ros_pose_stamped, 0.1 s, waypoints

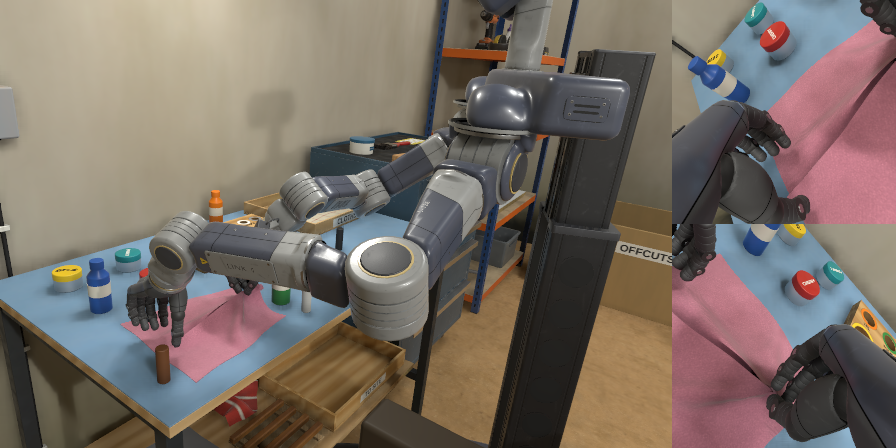R 497 178 52, 1 0 -100, 99 -13 1, 0, tips 18 37 122, 21 56 124, 4 46 125, -12 47 121, -28 88 110. L 564 339 36, 1 0 -100, -81 59 -1, 51, tips 15 -14 124, 21 -80 125, 4 -80 125, -12 -80 122, -27 -82 109. Base. Camera 138 969 501, 21 -92 -33, -97 -24 7
right_pose: {position: {x: 0.4966, y: 0.1780, z: 0.0519}, orientation: {x: 0.753, y: 0.658, z: 0.001, w: 0.003}}
right_gripper: {position: 0.0000}
right_thumb: {thumb_x: 0.0175, thumb_y: 0.0375, thumb_z: 0.1220}
right_index: {index_x: 0.0206, index_y: 0.0562, index_z: 0.1237}
right_middle: {middle_x: 0.0040, middle_y: 0.0462, middle_z: 0.1254}
right_ring: {ring_x: -0.0121, ring_y: 0.0470, ring_z: 0.1213}
right_little: {little_x: -0.0278, little_y: 0.0883, little_z: 0.1095}
left_pose: {position: {x: 0.5642, y: 0.3392, z: 0.0364}, orientation: {x: -0.454, y: 0.891, z: -0.004, w: 0.003}}
left_gripper: {position: 0.0508}
left_thumb: {thumb_x: 0.0151, thumb_y: -0.0139, thumb_z: 0.1244}
left_index: {index_x: 0.0207, index_y: -0.0798, index_z: 0.1255}
left_middle: {middle_x: 0.0039, middle_y: -0.0796, middle_z: 0.1254}
left_ring: {ring_x: -0.0125, ring_y: -0.0801, ring_z: 0.1218}
left_little: {little_x: -0.0272, little_y: -0.0818, little_z: 0.1094}
base: {forward: 0.0000, left: 0.0000, turn_left: 0.000}

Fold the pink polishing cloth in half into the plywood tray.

right_pose: {position: {x: 0.4967, y: 0.1778, z: 0.0533}, orientation: {x: 0.753, y: 0.658, z: -0.002, w: 0.001}}
right_thumb: {thumb_x: 0.0168, thumb_y: 0.0440, thumb_z: 0.1197}
right_index: {index_x: 0.0205, index_y: 0.0547, index_z: 0.1225}
right_middle: {middle_x: 0.0045, middle_y: 0.0434, middle_z: 0.1230}
right_little: {little_x: -0.0277, little_y: 0.0895, little_z: 0.1094}
left_pose: {position: {x: 0.5647, y: 0.3388, z: 0.0385}, orientation: {x: -0.458, y: 0.889, z: 0.000, w: 0.000}}
left_gripper: {position: 0.0505}
left_thumb: {thumb_x: 0.0152, thumb_y: -0.0141, thumb_z: 0.1247}
left_index: {index_x: 0.0206, index_y: -0.0807, index_z: 0.1250}
left_middle: {middle_x: 0.0039, middle_y: -0.0796, middle_z: 0.1253}
left_ring: {ring_x: -0.0124, ring_y: -0.0802, ring_z: 0.1218}
left_little: {little_x: -0.0269, little_y: -0.0820, little_z: 0.1089}
base: {forward: -0.0001, left: -0.0001, turn_left: 0.000}
